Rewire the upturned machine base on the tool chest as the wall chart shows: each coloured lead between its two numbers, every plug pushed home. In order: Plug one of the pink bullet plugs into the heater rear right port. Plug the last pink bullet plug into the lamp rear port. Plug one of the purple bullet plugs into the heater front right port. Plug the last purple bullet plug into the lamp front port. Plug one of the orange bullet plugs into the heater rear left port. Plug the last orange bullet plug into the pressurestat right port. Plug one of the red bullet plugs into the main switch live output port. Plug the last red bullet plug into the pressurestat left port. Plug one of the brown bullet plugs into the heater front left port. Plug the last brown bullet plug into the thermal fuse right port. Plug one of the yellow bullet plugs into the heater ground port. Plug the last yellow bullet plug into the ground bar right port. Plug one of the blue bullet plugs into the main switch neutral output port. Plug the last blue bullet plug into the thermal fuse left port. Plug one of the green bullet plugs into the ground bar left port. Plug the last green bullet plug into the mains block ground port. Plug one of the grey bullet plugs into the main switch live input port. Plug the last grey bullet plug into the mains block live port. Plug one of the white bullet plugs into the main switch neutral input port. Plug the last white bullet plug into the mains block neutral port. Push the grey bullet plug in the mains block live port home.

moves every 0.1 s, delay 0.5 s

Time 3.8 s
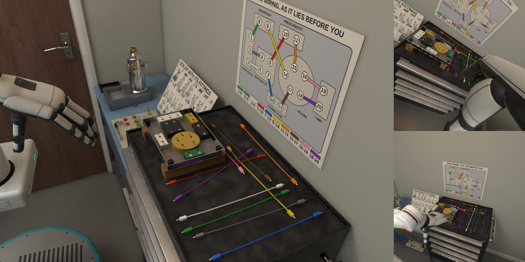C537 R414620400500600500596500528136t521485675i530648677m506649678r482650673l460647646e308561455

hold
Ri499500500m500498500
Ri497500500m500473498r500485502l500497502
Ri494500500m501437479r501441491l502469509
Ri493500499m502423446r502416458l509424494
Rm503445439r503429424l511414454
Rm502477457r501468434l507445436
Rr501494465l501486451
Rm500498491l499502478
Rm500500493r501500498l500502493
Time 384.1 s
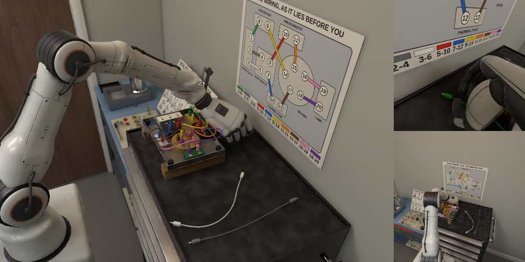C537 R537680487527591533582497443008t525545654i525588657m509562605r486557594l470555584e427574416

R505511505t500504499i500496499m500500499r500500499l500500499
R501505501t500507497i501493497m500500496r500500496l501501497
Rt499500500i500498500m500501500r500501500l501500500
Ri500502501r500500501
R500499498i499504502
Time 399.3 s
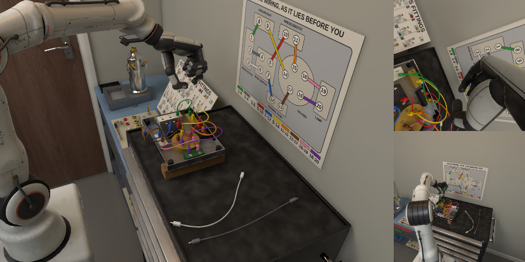C537 R498625475531589465576499565008t525545655i525588656m509562605r486557594l469556585e396558387

R543502452515530499500
R543509451514531497500
R541518454514530496500
R538528457513530494500
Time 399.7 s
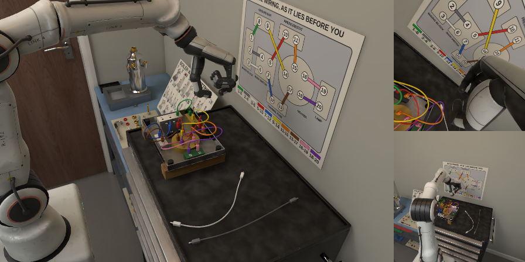C537 R516624455507597476596499527008t525545655i525588656m509562605r486557594l469556585e401559389

R535536459512530493500
R533542462511528491500
R532544464510526490500
R529545467509524490500
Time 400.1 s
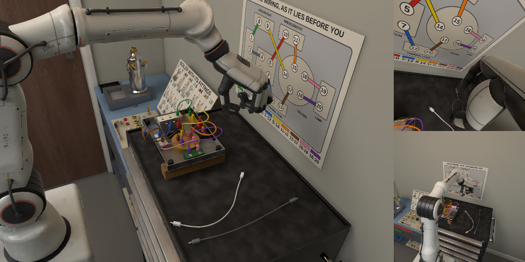C537 R535626435501600498598499481008t525545655i525588656m509562605r486557594l469556585e408560389

R527549469507524490500
R522553475505521490500
R514555484504517491500
R507552491503514493500
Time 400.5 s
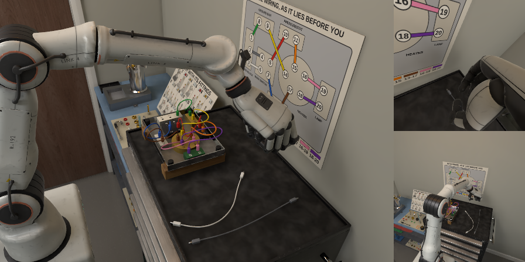C537 R550640421511598514584499445008t525545655i525588656m509562605r486557594l469556585e416562389

R502545496501509495500
R499530500500504497500
R498515501
hold
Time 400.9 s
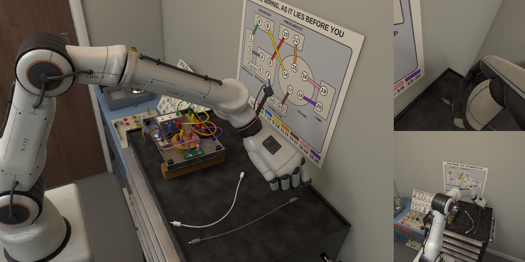C537 R563660408529594520560498420008t525545655i525588656m509562605r486557594l469556585e427567391

hold
hold
hold
R498500500
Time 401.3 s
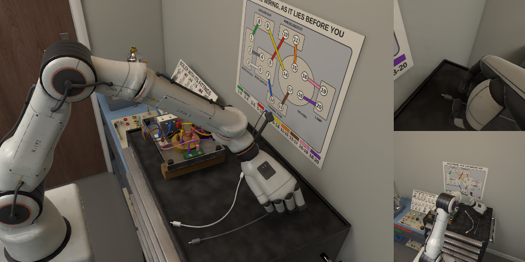C537 R566680406538591518548497413008t525545655i525588656m509562605r486557594l469556585e436571394

R498500501
hold
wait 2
R509503502500502500500t500502500
R518507505500503500500t500504499i500497499m500500498r500500498l501500498
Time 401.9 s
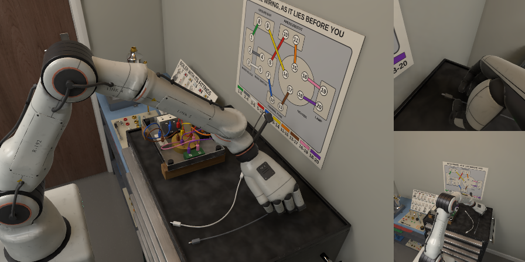C537 R566680406538591518548497413008t525545655i525588656m509562605r486557594l469556585e436572394

R515510505t500502500i500499500m499500500r500500501l501500500
R507509502t500502499i500498499m500500499r500500499l500500499
R501507500t500504499i500497499m500500496r500501496l500501497
R500506499t501505498i501495498r500500496l501500496
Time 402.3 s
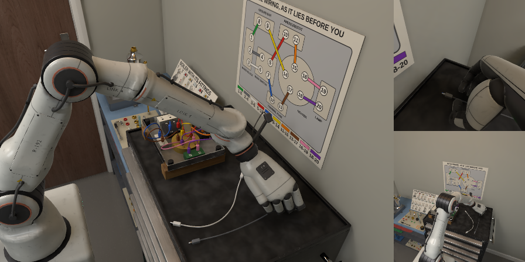C537 R566680406539591518548497412008t524545655i525588656m509562605r486557594l469556585e436572394

Rt500499501i500500501m500500502r500500502l501499502
Rm500500503r500500503l500500503
R499501499t499498502i500500502m500501504r500500503l500500503
Rt499502502i500496501r500500501
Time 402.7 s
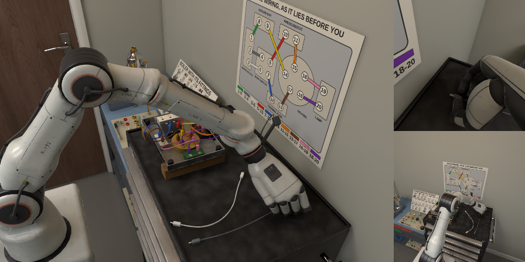C537 R571685408538591517546497411004t525548654i525586656m509561604r486557593l470556584e442576397

Rt499503501
Rt499503501i500495500
Rt499503501i500495500
Rt499500500i500498499
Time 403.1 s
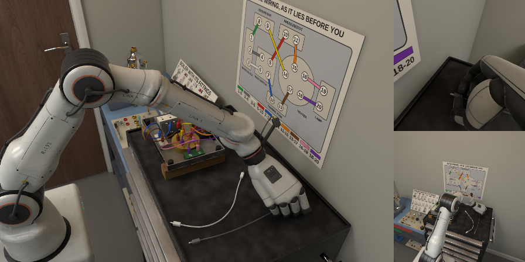C537 R572686408539591517546497411001t525551653i525585656m509561604r486557593l470556584e443577397

Rt500502499i501497498m500500497r500500497l500500498
Rt500504497i501495496m500500495r500500496l501500496
Ri501495497r500500496
R499498499t500505499i501495498m500500495r500500496l501501496
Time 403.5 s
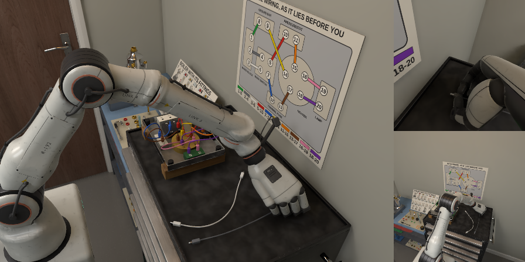C537 R572686408539591517546497411000t525553654i526581657m509562605r486557594l470556584e443577397

R499493499m500500496r500500496l501501496
R499489499t500504499i501496499m500500496r500501496
R499487499t500502499i500498499m500500496r500501496l500501497
R499485500t500501499m500500496l500501497
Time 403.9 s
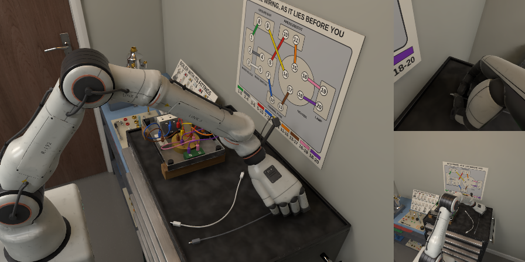C537 R572686408539591517546497411000t525553653i526580656m509562601r486557590l470556582e443577397

R499484500r499502498
R499489500m499500500l500501500
Rr499501500l500500501
hold
